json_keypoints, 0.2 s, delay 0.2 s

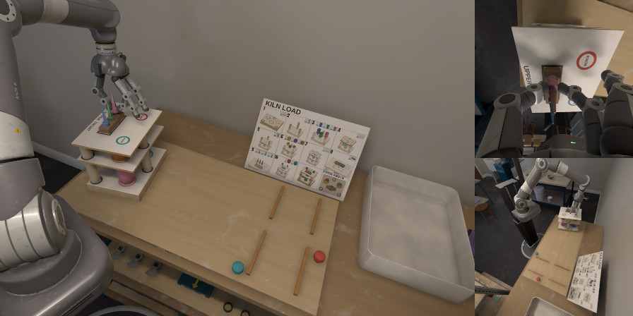R 475 402 1119, -14 -14 -98, 47 -88 6, 14, tips 0 -21 175, 30 96 176, 0 16 177, -30 95 177. Base. Camera 56 -460 1711, 59 44 -67, 66 -75 8
{"arm": {"points": [492.6, 419.2, 1236.3, 467.2, 416.9, 1117.8, 483.2, 387.0, 1119.8], "thumb": [0.0, -21.0, 174.8], "index": [30.3, 95.9, 176.0], "middle": [0.0, 16.3, 176.8], "ring": [-30.3, 94.6, 176.6]}, "base": [0.0, 0.0, 0.000]}

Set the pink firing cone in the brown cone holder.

{"arm": {"points": [491.7, 418.6, 1227.1, 469.6, 410.2, 1109.0, 479.1, 392.6, 1110.2], "thumb": [0.0, -8.5, 170.1], "index": [30.3, 95.5, 176.2], "middle": [0.0, -1.8, 168.9], "ring": [-30.3, 94.5, 176.7]}, "base": [-0.1, 0.0, 0.000]}
